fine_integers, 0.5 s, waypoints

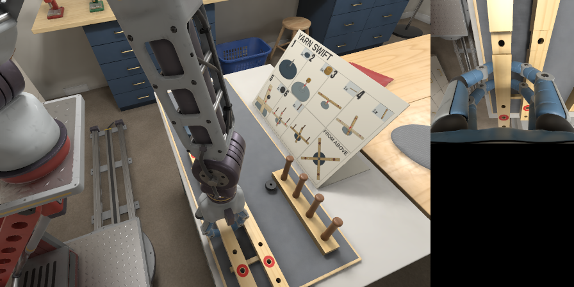R 523 -259 56, 0 0 -100, 100 0 0, 23, tips 19 -19 146, 18 20 146, -18 20 146, -18 -19 145. Base. Camera 448 -479 608, 20 63 -75, 94 -35 -4
52301,-25893,5607,-22197,-22213,27,2327,1855,-1928,14570,1842,1999,14575,-1842,2010,14568,-1842,-1919,14532,0,0,0

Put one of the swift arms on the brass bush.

52757,-20335,13118,-23613,-20742,-12,839,1855,574,13366,1842,-1652,12625,-1842,-1590,12618,-1842,1579,12681,4,12,0
